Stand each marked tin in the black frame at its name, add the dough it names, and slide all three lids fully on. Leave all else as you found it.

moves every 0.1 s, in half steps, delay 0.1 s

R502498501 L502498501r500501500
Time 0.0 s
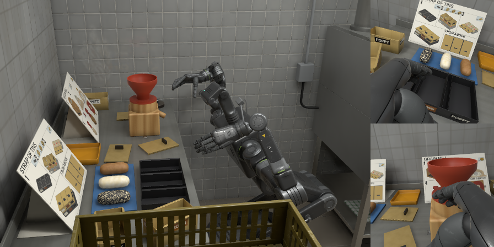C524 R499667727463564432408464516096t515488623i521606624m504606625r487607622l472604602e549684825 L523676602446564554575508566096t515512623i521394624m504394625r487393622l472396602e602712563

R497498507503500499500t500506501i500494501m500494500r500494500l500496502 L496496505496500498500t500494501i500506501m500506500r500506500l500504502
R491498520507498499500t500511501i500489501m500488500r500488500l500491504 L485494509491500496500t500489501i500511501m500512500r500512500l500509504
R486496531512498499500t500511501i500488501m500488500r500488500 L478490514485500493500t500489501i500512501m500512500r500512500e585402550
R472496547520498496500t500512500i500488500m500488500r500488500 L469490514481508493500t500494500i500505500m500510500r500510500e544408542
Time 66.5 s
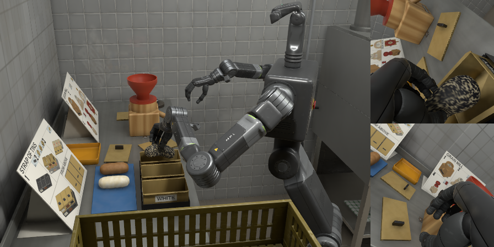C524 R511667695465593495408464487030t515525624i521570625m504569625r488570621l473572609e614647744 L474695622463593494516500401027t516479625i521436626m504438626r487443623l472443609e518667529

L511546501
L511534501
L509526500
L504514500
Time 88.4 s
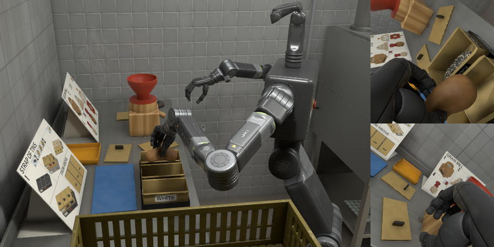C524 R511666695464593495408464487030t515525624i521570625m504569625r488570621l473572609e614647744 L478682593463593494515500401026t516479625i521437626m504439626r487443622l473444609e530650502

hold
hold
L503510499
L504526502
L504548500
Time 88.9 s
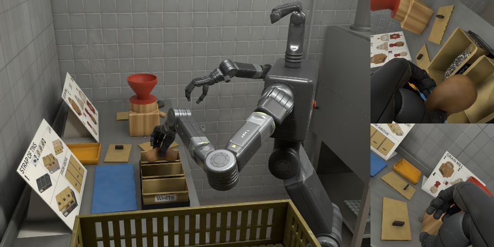C524 R511666695464593495408464487030t515525624i521570625m504569625r488570621l473572609e614647744 L478683593463593494515500401026t516479625i521437626m504439626r487444622l473444609e530650502

L504562502
L504568500499500502500
L506566501
L508556502
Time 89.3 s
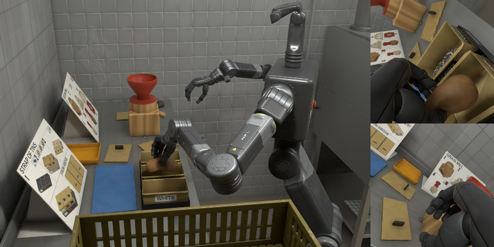C524 R511666695464593495408464487030t515525624i521570625m504569625r488570621l473572609e614647744 L479695593463593494515500401026t516479625i521437626m504439626r487444622l473444609e532654503

L510546502
L510534502
L509524500
L504512500
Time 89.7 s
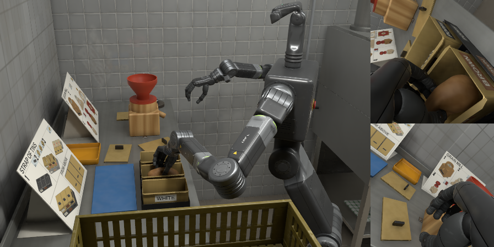C524 R511666695464593495408464487030t515525624i521570625m504569625r488570621l473572609e614647744 L480706593463593494516500401026t516479625i521437626m504439626r487444622l473444609e535658503

hold
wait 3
L502498501
Lt499495499i500500499m500499500r500497500l499496500
Lt499498499i500495499m500493500r500491500l500492500
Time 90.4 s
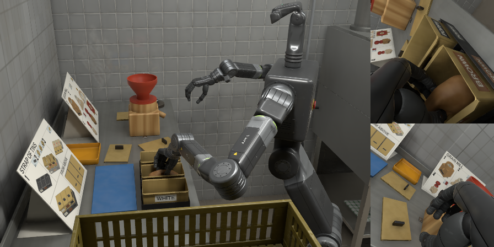C524 R511666695464593495408464487030t515525624i521570625m504569625r488570621l473572609e614647744 L481708593462593494516500401025t516478625i521437626m504439626r487444622l473444609e535658503

Lt499500499i500491499m500491499r500486500l500484500
L500498500m500490499r500490500l501489500
Lt499504500i500494500m500489500r500491500l500491500
Li500498500m499488501l500495500
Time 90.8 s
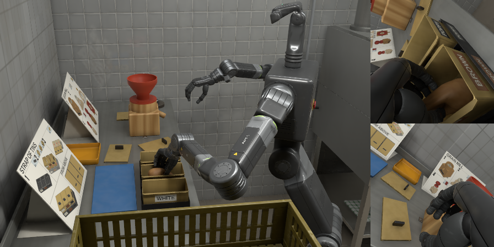C524 R511666695464593495408464487030t515525624i521570625m504569625r488570621l473572609e614647744 L480708593462592494516500401028t516475624i521429625m504436624r487431622l473429609e535658503

Lt498507500m499487502
Lt498508500m499486502
Lt498509500m500485502
Lt498511500m500484502
Lt498512500m500483502
Lt497514500m500482502
Lt497515500m500481502
Lt497517500m500479502
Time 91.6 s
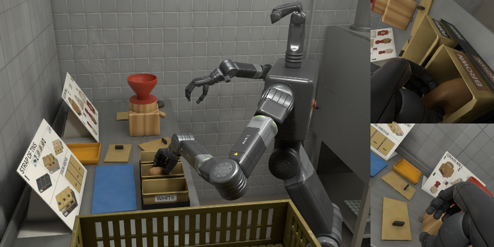C524 R511666695464593495408464487030t515525624i521570625m504569625r488570621l473572609e614647744 L481708593462592494516501401027t516472623i521427625m504434624r487427622l473425610e535658503

Lt497518501m500478503
L502496501t497519501m500477503
L502478501t496521501m500476502
L499456502499502497500t497521501m500476502
L497434503502498496500t498518500m500479501
L491422500504492495500t501503500m500494499r500502500l500501500
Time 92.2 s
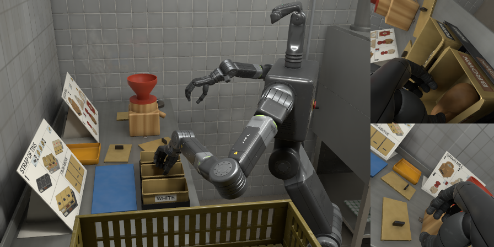C524 R511666695464593495408464487030t515525624i521570625m504569625r488570621l473572609e614647744 L481703593463593495516501401048t513485624i521427625m504417626r487427622l473425610e535657503

L484422501508480493500t503478498i500507499m500511498r500500499l500500499
L476432504513472491500t505460493i500514497m500519498
L471442506518466489500t501497500i500499500m500501500r500499500l500499500
L468448507520466490500t500506501i500494501m500499500
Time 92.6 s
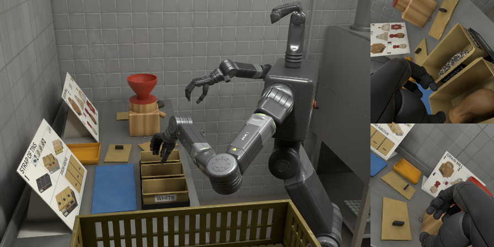C524 R511666695464593495408464487030t515525624i521570625m504569625r488570621l473572609e614647744 L478688594468595496528505404031t515472623i521434624m504420625r487428621l473426609e531653503

L468450507519466491500m500502501
L466448506520464496500t500504501m500505500
L469454505519464498500m500505500
L473460505518464499500t500498500i500501500m500501500
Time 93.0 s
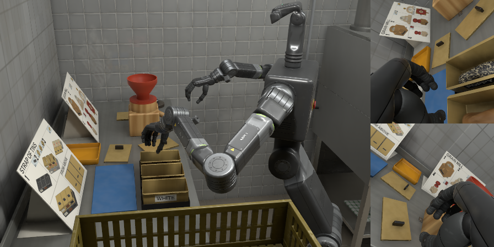C524 R511666695464593495408464487030t515525624i521570625m504569625r488570621l473572609e614647744 L471678596474597502551516416038t515478624i521428625m504423626r487427622l473425609e529655506

L478464505515462500500t501485497i500507499m500504499
L480466506515462500500t500501500i500500501m500502500
L482468505515470500500i500498500m500503500
L488472503514478498500
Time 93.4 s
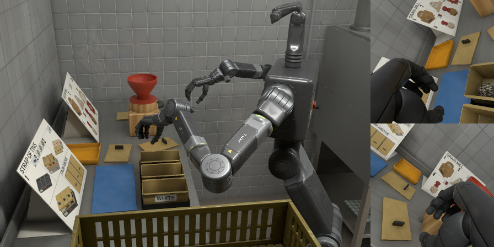C524 R511666695464593495408464487030t515525624i521570625m504569625r488570621l473572609e614647744 L466671597474596507572524435026t516470623i521432625m504426625r487427622l473425609e526658511

L495484502507488499500t500503501
Lt500501500
hold
hold
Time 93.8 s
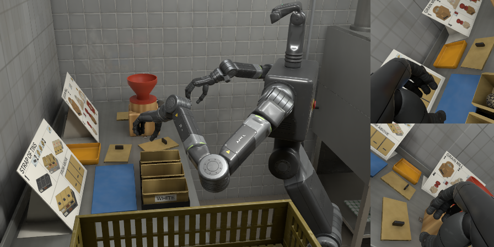C524 R511666695464593495408464487030t515525624i521570625m504569625r488570621l473572609e614647744 L464667598473596510578528444036t515479624i521428625m504427625r487427622l473425609e525659513

B501498501
B504491503
B508480506
L499498506500500500500 B513469510
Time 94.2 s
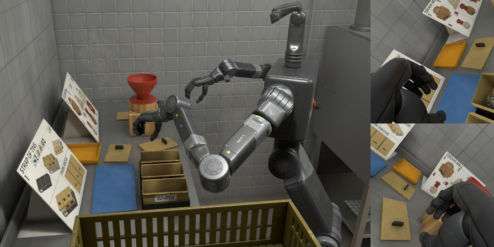C524 R510666696464593496408464486030t515525624i521570625m504569625r488570621l473572609e613647746 L464667598473596510578528445036t515479624i521428625m504427625r487427622l473425609e525659514

L500496513 B518460514
B521452516
B524446518
B526441520
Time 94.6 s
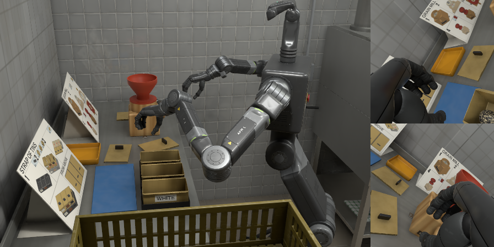C524 R506667713465593494408464483030t515525624i521570625m504569625r488570621l473572609e608647763 L464667613473596509580528448036t515479624i521428625m504427625r487427622l473425609e528659529

B528438522
B528437521
B528437521
B526441520
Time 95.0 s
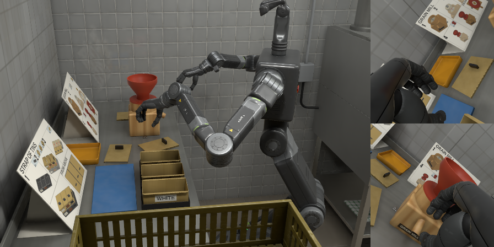C524 R498666735465593492409464477030t515525624i521570625m504569625r488570621l473572609e597647791 L462667632472596508584528453036t515479624i521428625m504427625r487427622l473425609e531659552

B524445519
B522452516
B518459514
B514468511
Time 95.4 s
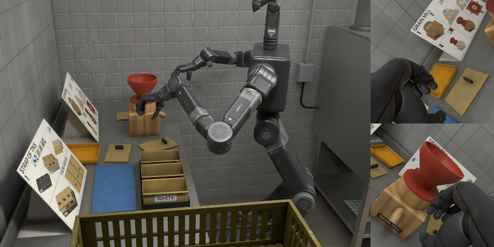C524 R489667756466593489411464472030t515525624i521570625m504569625r488570621l473572609e583647820 L459667652472596506586528458036t515479624i521428625m504427625r487427622l473425609e534659577

B509479507
B505489503
hold
hold
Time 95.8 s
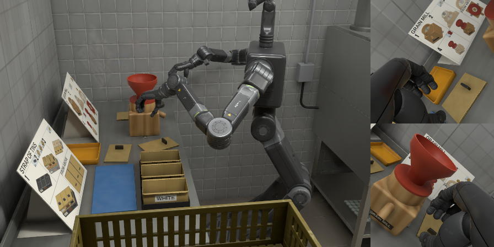C524 R487667760466593489411464471030t515525624i521570625m504569625r488570621l473572609e580647826 L458667656472596505587528459036t515479624i521428625m504427625r487427622l473425609e534659582

hold
hold
hold
hold
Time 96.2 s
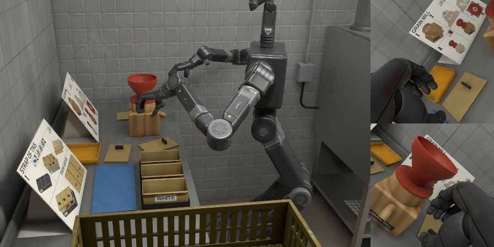C524 R488666759466593489411464471030t515525624i521570625m504569625r488570621l473572609e581647826 L459667655472596506587528459036t515479624i521428625m504427625r487427622l473425609e534659583

hold
hold
hold
B502494502
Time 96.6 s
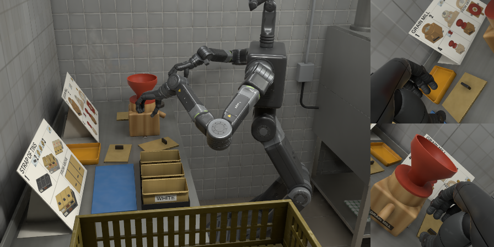C524 R487666760466593489411464471030t515525624i521570625m504569625r488570621l473572609e581647826 L459667655472596506587528459036t515479624i521428625m504427625r487427622l473425609e534659583

B508482507
B515468513
B521457517
B522453518
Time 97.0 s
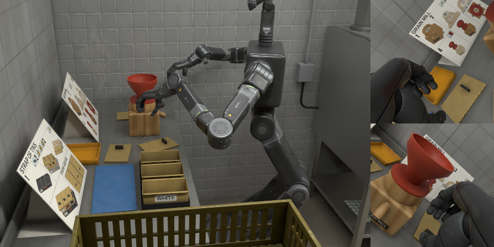C524 R484666765466593489412464468030t515525624i521570625m504569625r488570621l473572609e577647833 L458667660472596505588528461036t515479624i521428625m504427625r487427622l473425609e534659589

B520456517
B515467514
B508483507
hold
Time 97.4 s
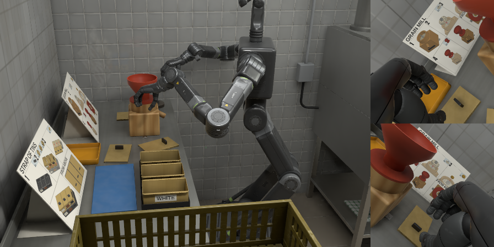C524 R475667782467593486413464465030t515525624i521570625m504569625r488570621l473572609e565647851 L454667675472596503589527465036t515479624i521428625m504427625r487427622l473425609e534659605

hold
hold
hold
hold
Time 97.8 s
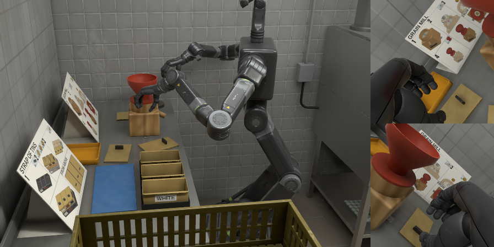C524 R476666778466593487414464464030t515525624i521570625m504569625r488570621l473572609e564647852 L455667672471596504589528465036t515479624i521428625m504427625r487427622l473425609e535659605

hold
hold
hold
hold
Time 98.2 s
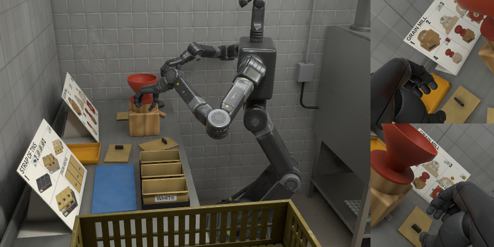C524 R476667780467593487414464465030t515525624i521570625m504569625r488570621l473572609e564647852 L454667674472596503589528465036t515479624i521428625m504427625r487427622l473425609e534659606

hold
L493508501502488496500t500497500i500503500m500504500r500504500l500503500
L486518502503476493500t500495500i500504500m500505500r500505500l500505500
L479524502505468489500m500505500r500505500
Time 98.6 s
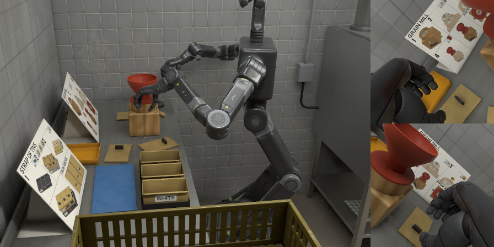C524 R476666779467593487414464465030t515525624i521570625m504569625r488570621l473572609e564647852 L453669673474596503593526472032t515477624i521430625m504430625r487430622l472428609e532661608

L478526501508466488500t500496500i500504500m500504500r500504500l500505500
L476526500510466489500t500501500i500499500m500501500l500503500
L477526498510464489500t501492498i500504499m500502499
L478526499510464492500t500499500i500501500m500501500
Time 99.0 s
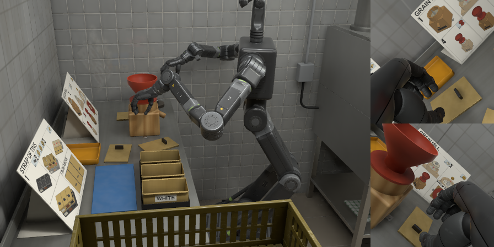C524 R476667779467593487414464465030t515525624i521570625m504569625r488570621l473572609e564647852 L449674673480598503598520494026t515474624i521432625m504433625r487434622l472432609e529665614

L478526499512464492500t500494499i500503500m500502500
L478526499512464492500t501487497i500507499m500504499
L478526499510464492500t500501501i500500501m500500501
L478526499510464492500t500498500i500501500m500501500
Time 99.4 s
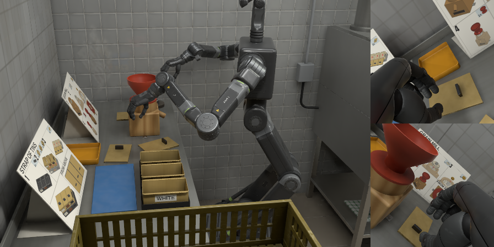C524 R476667779467593487414464465030t515525624i521570625m504569625r488570621l473572609e564647852 L444681673486599508596512524011t516463622i521438624m504437625r487434622l472432609e524670624

L478526499510464493500t499508502i500497501m500498501
L477526498510464493500
L478526499510464493500
L478526499510462493500
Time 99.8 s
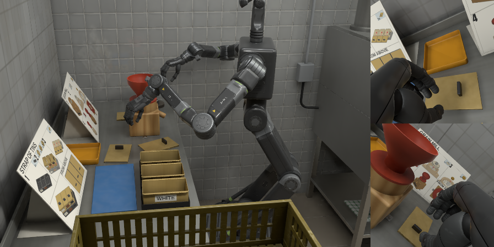C524 R476667779467593487414464465030t515525624i521570625m504569625r488570621l473572609e564647852 L439686673489599511589505546020t515470624i521435625m504435625r487434622l472432609e521672630

L478526499509462495500
L477526498509462495500t500501500
L478526499509462495500
L479526497509462495500
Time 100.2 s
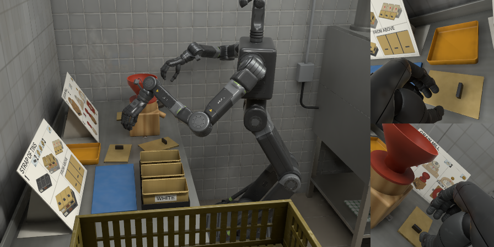C524 R476667779467593487414464465030t515525624i521570625m504569625r488570621l473572609e564647852 L434692673489598515573497568021t515471624i521435625m504435625r487434622l472432609e518674639

L479526497509464495500e482496534
L479524497510464498500
L481524498510462498500
L482526501512462499500
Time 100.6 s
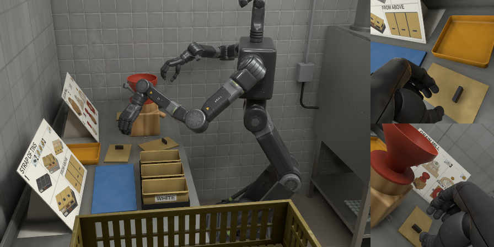C524 R476667779467593487414464465030t515525624i521570625m504569625r488570621l473572609e564647852 L429698673487597519549489586022t515472624i521435625m504435625r487434622l472432609e513674648

L480524500511464501500
L480526500511462501500
L479524497510462498500
L480524500510464498500
